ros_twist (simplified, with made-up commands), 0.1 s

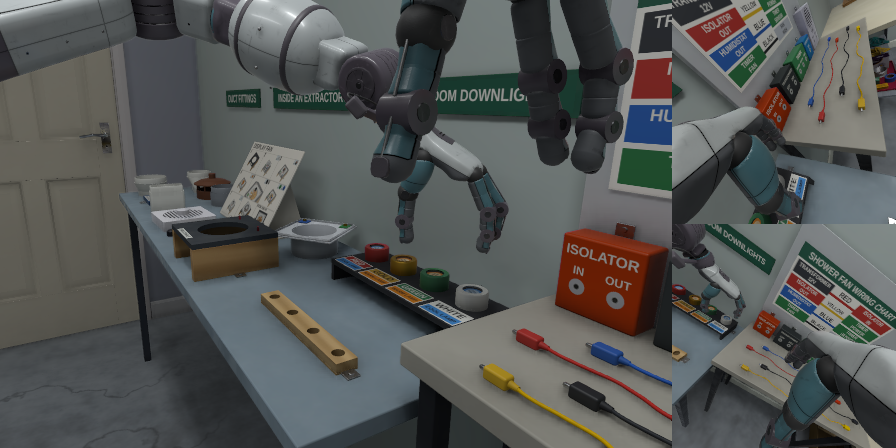R 552 -369 356, 0 0 -100, 100 0 0, 119, tips 21 -14 152, 30 130 154, 6 130 155. L 799 -81 192, 1 0 -100, -65 76 -1, 90, tips 21 -3 153, 30 -113 154, 6 -113 154. Base. Camera 332 -561 379, 49 83 -25, 86 -50 1

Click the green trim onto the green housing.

finished: true
